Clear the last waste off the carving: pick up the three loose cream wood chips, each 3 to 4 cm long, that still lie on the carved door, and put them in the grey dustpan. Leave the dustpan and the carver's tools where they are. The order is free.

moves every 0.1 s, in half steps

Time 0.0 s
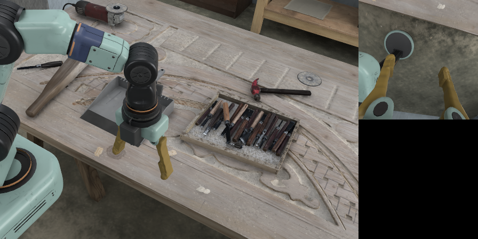C543 R492639364500600500586500450100e443569363

R500500500500500500460
R495506509500498500460
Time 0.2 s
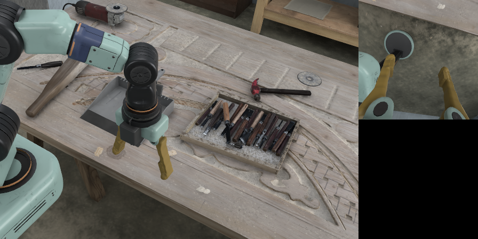C543 R492639364500600500587500450100e443569363

R487516525498496501460
R475532547496494501460
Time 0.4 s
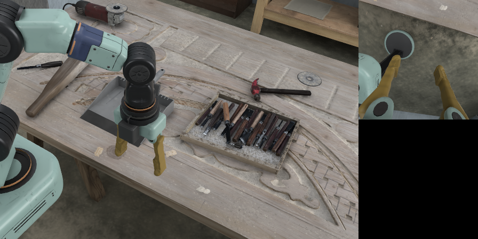C543 R490641368500600499587500451065e442569364

R463544567496494501460
R456552577495492503460
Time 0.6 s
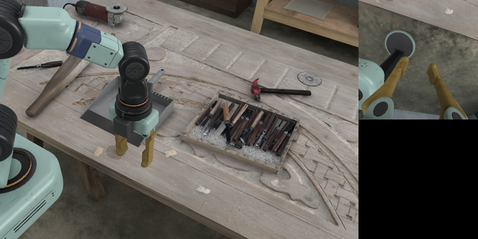C543 R486647375499600496589499454034e441568366

R456554579497492503468
R456554579497492503500
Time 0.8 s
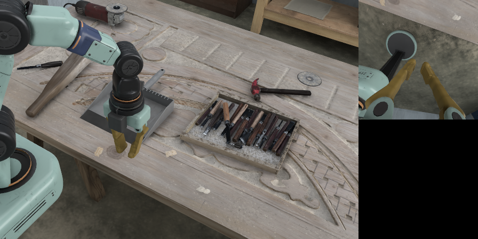C543 R482652384498600494590499456014e441569369

R456556579498492501500
R456556579498492501500
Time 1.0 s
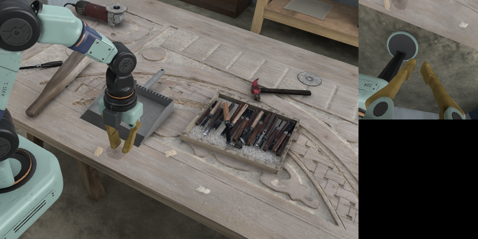C543 R477658392498600492591498459014e442570373

R456556579497492503500
R457556580497492503500
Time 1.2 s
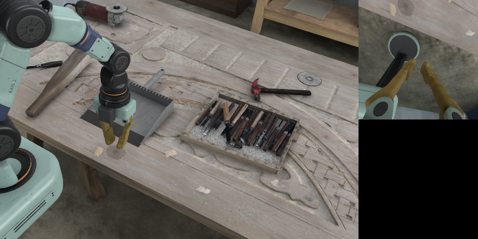C543 R472664400498599490592498462014e444572379

R457558580497492503500
R457558580499492504500
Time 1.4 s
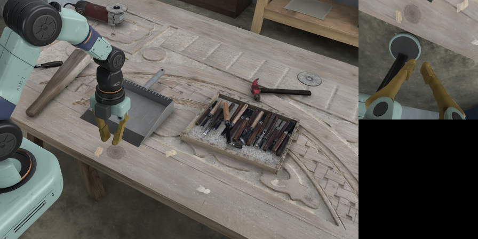C543 R468670409497599488594498465014e445576386

R457558580499492504500
R457560580498490501500
